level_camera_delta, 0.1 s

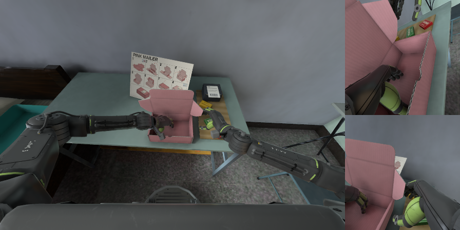R 150 522 366, -49 77 41, 10 -41 91, 62, tips 14 9 125, 20 87 125, 4 84 125, -13 85 122, -28 87 109. L -40 638 370, 1 100 2, -72 2 -69, 86, tips 15 6 124, 21 -96 126, 4 -95 125, -12 -97 121, -27 -96 107. Base. Head 0 53. Camera 1434, 0 79 61, 100 0 0

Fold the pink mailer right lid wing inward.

R474501488504506503498t501501500i501498500m500499500r500499500l500499500 L498513496497500502497t501492501i500500500m500492502r500500500l499498499 B500500500
